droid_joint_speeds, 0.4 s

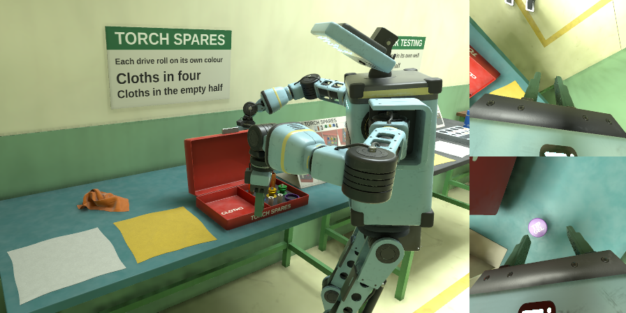R joints 105 51 -122 74 -57 59 -77, 520 -360 104, 4 34 -94, 100 -7 2, 72. L joints 93 80 -85 126 -92 90 -133, 330 379 193, 1 1 -100, -3 100 1, 28. Torso joints 515. Base. Camera 207 1309 665, 20 -92 -32, -97 -22 4

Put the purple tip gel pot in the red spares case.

[-0.02, 0.03, -0.03, 0.13, -0.06, -0.10, 0.08, 0.34, 0.00, 0.00, 0.00, 0.00, 0.00, 0.00, 0.00, 0.74, 0.000, 0.000, 0.000, 0.000]
